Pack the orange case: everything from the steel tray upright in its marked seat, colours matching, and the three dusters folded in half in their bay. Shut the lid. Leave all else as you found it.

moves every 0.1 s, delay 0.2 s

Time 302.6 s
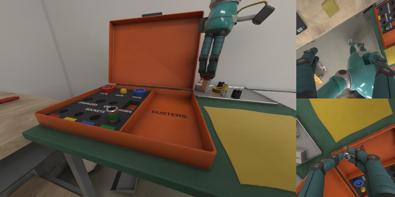C522 R540509323500600500436500423006t500488645i512511647m488511646e610431300 L426429221500600500573500568126t500575645i512426647m488426647e430405155 E457523

R454501497500495500500e456565550
R451501496500494500500e445550541
R450501495500494500500e443536531
R450500494500494500500e444516522
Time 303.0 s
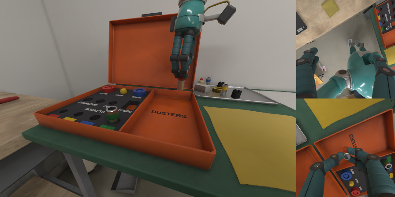C522 R521509322500600500442500418006t500488645i512511647m488511646e598460323 L426429221500600500573500568126t500575645i512426647m488426647e430405155 E457523

R449501494500493500500e447501516
R450501496500493501500e449498511
R450501496500494501500e450496507
R450500496500494500500e450496503
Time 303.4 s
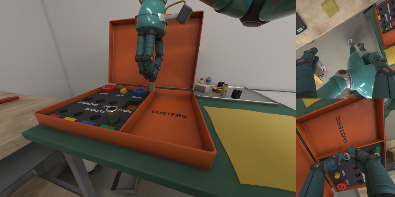C522 R499510320501600500451500413006t500488645i512511647m488511646e573468333 L426429221500600500573500568126t500575645i512426647m488426647e430405155 E457523

R450500496500494500500t500512495i500489495m500491496e450498500
R450501495500494501500t500513494i500488495m500490496e453494497
R450501495500494501500e454493494
R450499496501494501500
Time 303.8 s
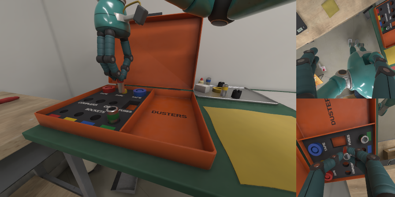C522 R478510318501600499459500409006t500488645i512511646m488511646e551467335 L426429221500600500573500568126t500575645i512426647m488426647e431405155 E457523

R452501496500494500500
R454502496500494500500
R457504496500494501500
R463508496501495501500
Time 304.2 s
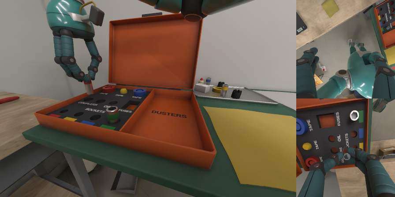C522 R456510316501600499467500406006t500488645i512511646m488511646e530466331 L426429221500600500573500568126t500575645i512426647m488426647e430405155 E457523

R472514497
R480517497500499501500
R487517497t500511495i500489496m500491496
R492514498t500509496i500491496m500493497
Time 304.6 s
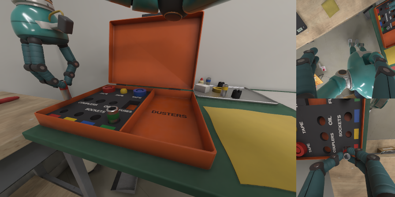C522 R442515314501600500472500404006t500488645i512511646m488511646e515467324 L426429221500600500573500568126t500575645i512426647m488426647e431405155 E457523

R495509499
R497505499
Ri500491497
hold
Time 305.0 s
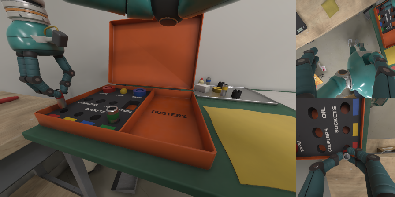C522 R438520313500600500473500404007t500487645i512511646m488511646e512470322 L426429221500600500573500568126t500575645i512426647m488426647e430405155 E457523

hold
R500500500
R501502499
R501503498
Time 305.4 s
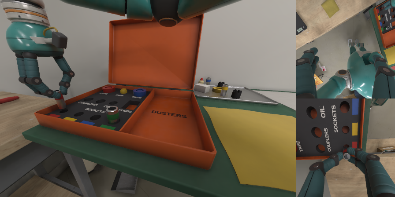C522 R438520313500600500473500404007t500487645i512511647m488511646e512471322 L426429221500600500573500568126t500575645i512426647m488426647e430405155 E457523

R501504499
R500505499
R500506500
R500506500
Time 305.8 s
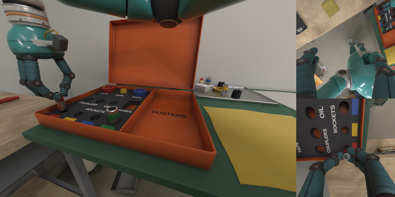C522 R438522313500600500472500404007t500487645i512511647m488511646e512471322 L426429221500600500573500568126t500575645i512426647m488426647e430405155 E457523

R500505500
R500505500
R500505500t500511496i500490496m500492497
R500506500t500512495i500488495m500491496
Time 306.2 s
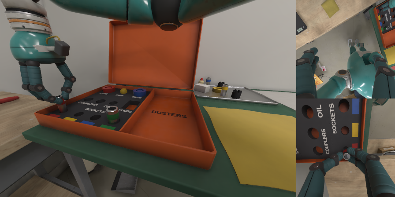C522 R438524313500600500473500404007t500487645i512511647m488511646e512473322 L426429221500600500573500568126t500575645i512426647m488426647e430405155 E457523

R500506500t500514494i500487494m500490496
R500505500
R500504500i500488495
R500503500
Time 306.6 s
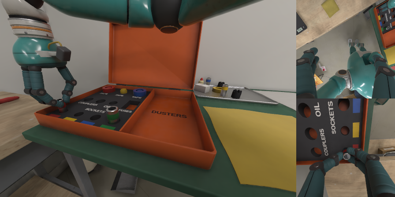C522 R438527313500600500473500404006t500487645i512510646m488511646e512474322 L426429221500600500573500568126t500575645i512426647m488426647e430405155 E457523

hold
R500500500
hold
hold
hold
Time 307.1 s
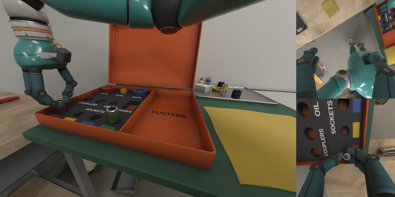C522 R438527313500600500473500404006t500487645i512510646m488511646e512475322 L426429221500600500573500568126t500575645i512426647m488426647e430405155 E457523

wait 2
Rt500510496i500492497m500493497
Rt500503499i500498499m500498499
Rt500499500i500501500m500501500
Rt500498500i500502500m500502500
Rt500497500i500503500m500503500
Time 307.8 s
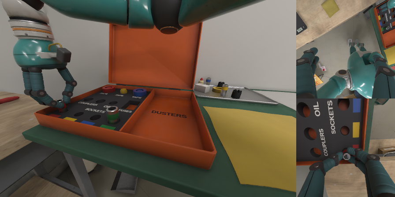C522 R438527313500600500473500404008t500486645i512511647m488512646e512474322 L426429221500600500573500568126t500575645i512426647m488426647e430405155 E457523

Rt500496500i500505500m500505500
Rt500490500i500511500m500511500
Rt500492500i500509500m500509500
Rt500496500
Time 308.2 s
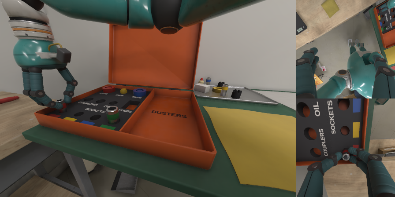C522 R438528313500600500473500404017t500482646i512515647m488516646e512475322 L426429221500600500573500568126t500575645i512426647m488426647e430405155 E457523

Rt500499500i500502500m500502500
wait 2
R500496500t500499500i500502500m500501500
R500492500
R500485500t500499500
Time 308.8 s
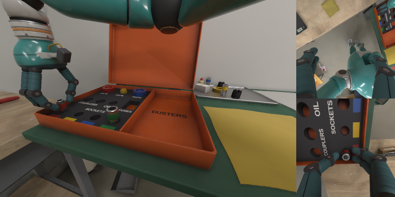C522 R438527313500600500473500404030t500476646i512523647m488523646e512475322 L426429221500600500573500568126t500575645i512426647m488426647e430405155 E457523

R502479500m500501500
R509474500500501500500
R518474501500502500500
R532483503500504500500
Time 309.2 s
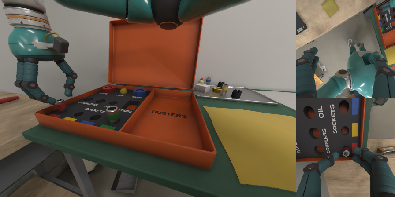C522 R438521313500600500473500404033t500475646i512525647m488524647e512472323 L426429221500600500573500568126t500575645i512426647m488426647e430405155 E457523

R543493505500505500500
R549499505500506499500
R549499505500506499500
R548499504499506500500e547497513
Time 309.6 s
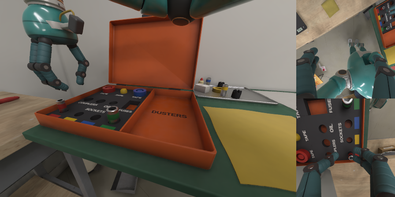C522 R451514314499600500468500405033t500475646i512525647m488525647e524469329 L426429221500600500573500568126t500575645i512426647m488426647e430405155 E457523

R549499504499506500500
R549499505500506499500
R548499505500506499500
R548499504499505500500
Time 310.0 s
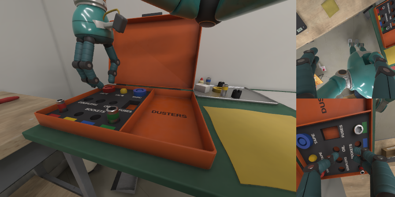C522 R473513316499600500459500409033t500475646i512525647m488525647e544468335 L426429221500600500573500568126t500575645i512426647m488426647e430405155 E457523

R548499504499505500500
R549499505500506499500
R548499505500506499500
R549498505499506499500
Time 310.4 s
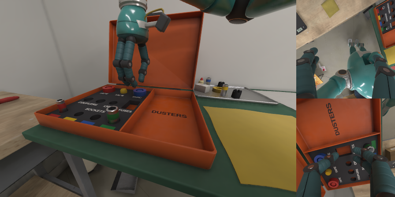C522 R494513318499600500452500412033t500475646i512525647m488525647e566466335 L426429221500600500573500568126t500575645i512426647m488426647e430405155 E457523

R549499505499505500500
R549499504500505500500
R549499504500506500500
R549498505500506499500
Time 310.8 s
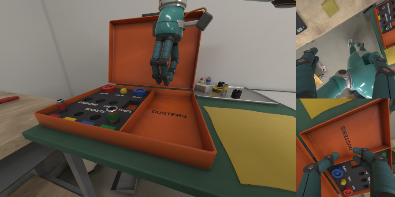C522 R515512320500600500444500417033t500475646i512525647m488525647e589458327 L426429221500600500573500568126t500575645i512426647m488426647e430405155 E457523

R549498505500506499500
R549499505500506500500
R549499505500506500500e525466449
R549499507500506499500
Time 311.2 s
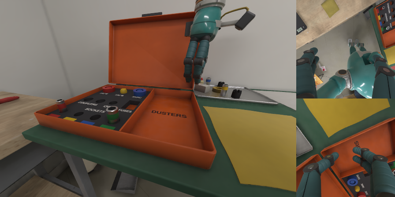C522 R536512322500600500437500422033t500475646i512525647m488525647e609443309 L426429221500600500573500568126t500575645i512426647m488426647e430405155 E457523

R548499511500506499500
R546499517499508499500
R542499522500511500500
R538499526500514500500
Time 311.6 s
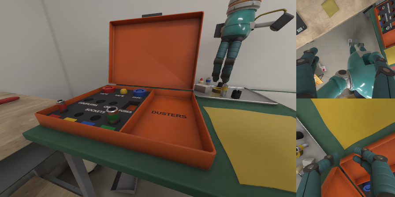C522 R557512326500600500430500428033t500475646i512525647m488525647e617430289 L426429221500600500573500568126t500575645i512426647m488426647e430405155 E457523

R534499531500516499500
R528500535500516499500
R524501537501516499500
R521501534501515500500
